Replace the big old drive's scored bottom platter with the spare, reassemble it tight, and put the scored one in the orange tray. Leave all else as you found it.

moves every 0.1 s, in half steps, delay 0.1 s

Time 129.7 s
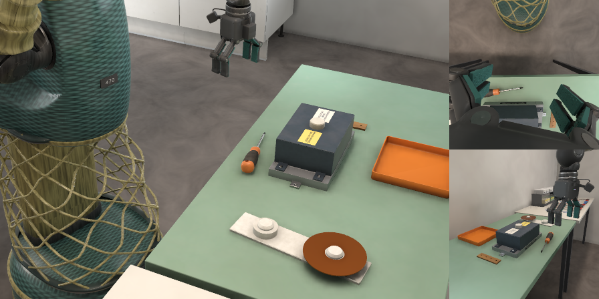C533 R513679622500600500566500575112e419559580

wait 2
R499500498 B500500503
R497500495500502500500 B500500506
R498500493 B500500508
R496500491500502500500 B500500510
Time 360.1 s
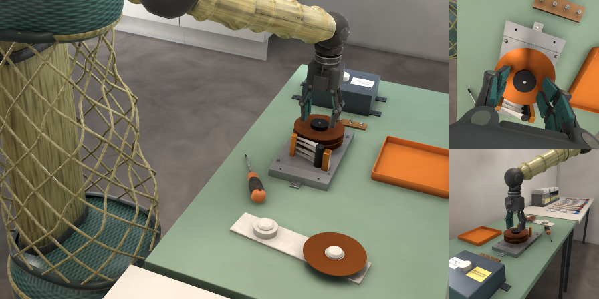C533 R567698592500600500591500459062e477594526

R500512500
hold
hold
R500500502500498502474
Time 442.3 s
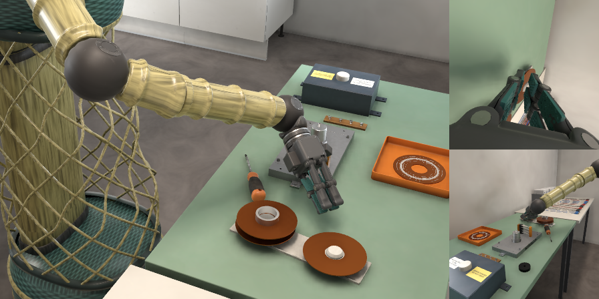C533 R560709514536549421521413456012e445627508

R470518464485514494500
R485510486
R497502497
R500498500
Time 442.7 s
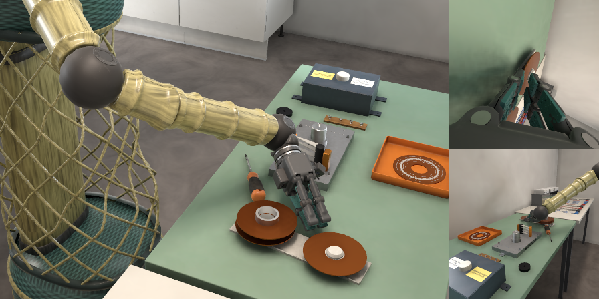C533 R554713507532541414514409462012e442631508

hold
hold
R500506498
R501512494
R504512491
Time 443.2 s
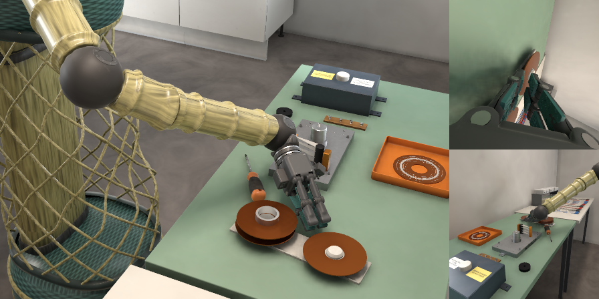C533 R554713507531541414514409462012e442631508

R505508489500500498500
R505506487
R506504485498500500500
R505498487494500499500
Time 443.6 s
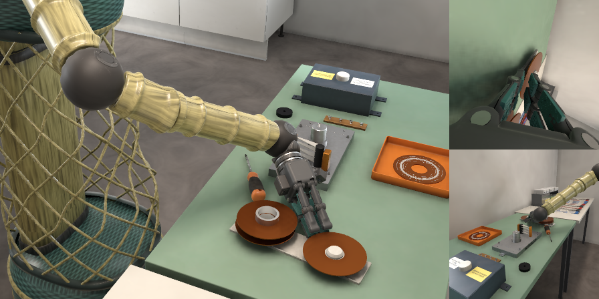C533 R555715504532541414514409461012e443632508

R504492491489500495500
R504488493487500495500
R502486490487500495500
R503486488487500495500
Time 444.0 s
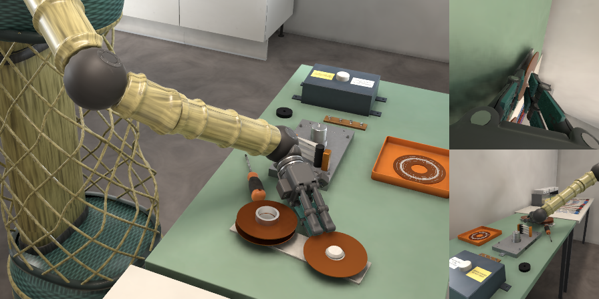C533 R556714502533534412511406468012e444633509

R504488493486500497500
R503492497
hold
hold
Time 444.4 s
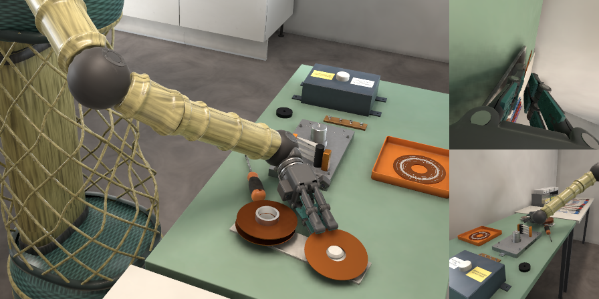C533 R557712500533526409509403476012e445633510

R500500502500500498488
R500500502
hold
hold
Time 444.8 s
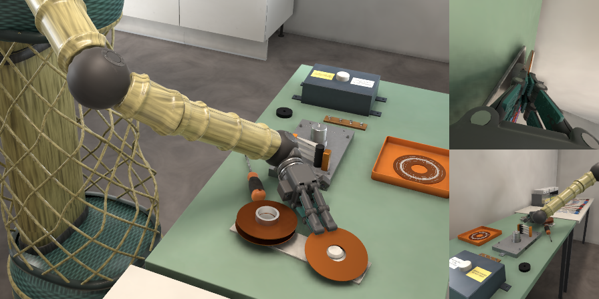C533 R557712500533526409508403476001e445633510

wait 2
R500484500
R500468502
R498456516498494500500e489484487
R496452538498488500500
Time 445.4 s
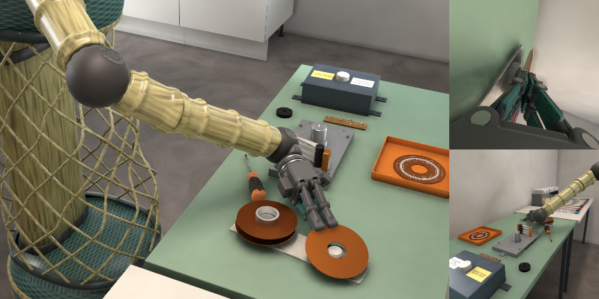C533 R557709500534526409508403475001e445631509

R497452569497478497500
R497456594497472495500
R496462606495470495500
R496468613495470495500e500492498
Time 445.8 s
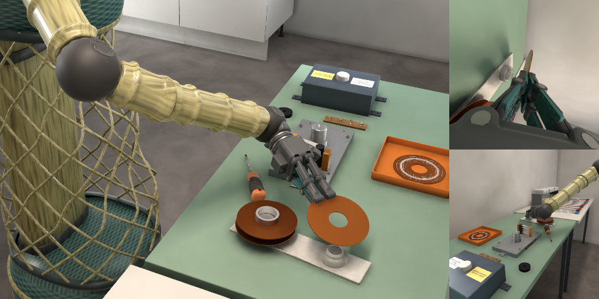C533 R556699514547524415510403478001e441626505

R495474616495472495500e507500504
R495478618495472495500e516504510
R495482618493474494500e523504514
R495486616493474494500e528506520
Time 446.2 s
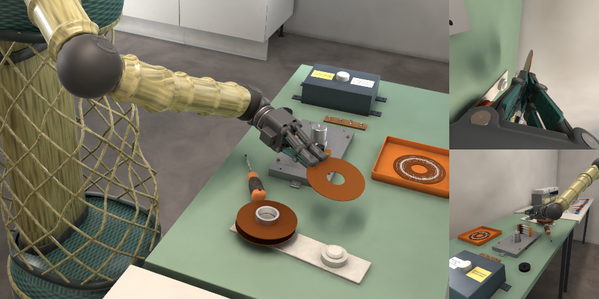C533 R555693539565520427511402483001e443624506

R495492618495474495500e531510522
R492498620495474495500e533514525
R492502620493472494500e534518529
R493506618494470492500
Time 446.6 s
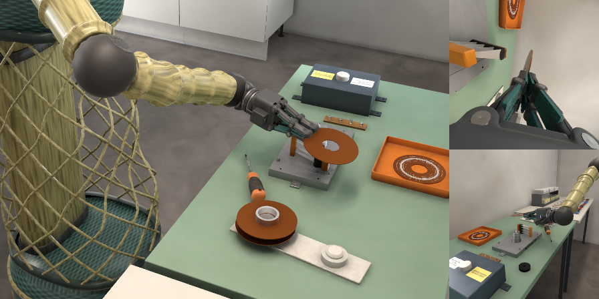C533 R554691564579514440510401489001e450627510

R494516614494468492500
R493526608493468494500
R494534587495472495500
R495540561497480495500
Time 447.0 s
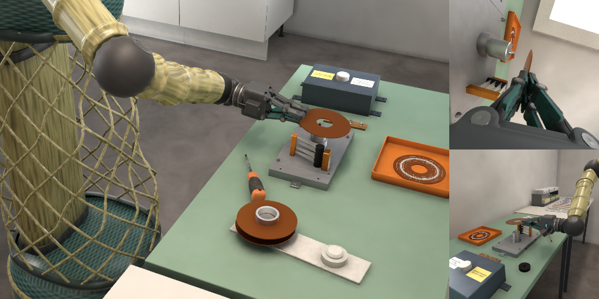C533 R552694589591507459506400496001e457630517

R497540528499488498500
R500532508
R500516500
hold
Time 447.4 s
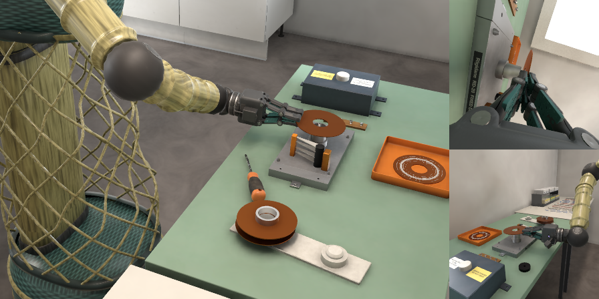C533 R552702598595505469504400498001e460634521

hold
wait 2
R500500500
R500504500
R498508500
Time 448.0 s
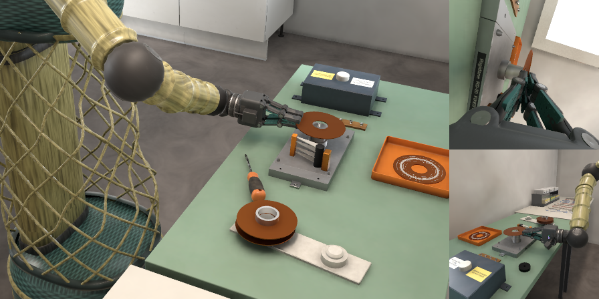C533 R552703597595505469505400498001e460635521

R498510500500502502500
R500510502
R500510502
R500500500500500500500
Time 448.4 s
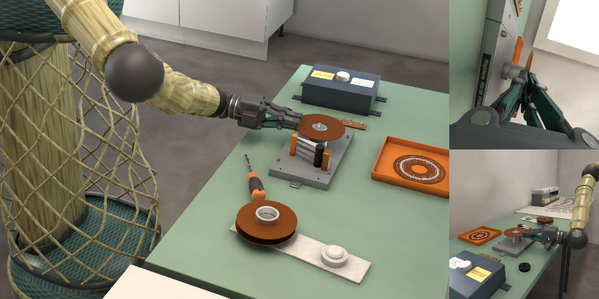C533 R551705597595505468505400498001e460636522

hold
hold
hold
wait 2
R497498503
